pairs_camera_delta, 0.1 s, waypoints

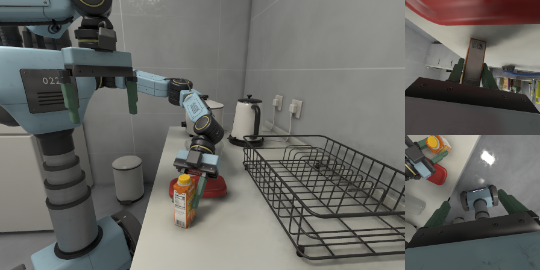R -203 -48 405, -2 95 32, -64 23 -73, 110. L -40 156 451, -28 82 -50, 94 12 -33, 38. Camera 345, 2 -95 -31

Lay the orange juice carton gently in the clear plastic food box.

L: position x=+0 y=+0 z=+0 grip=-5
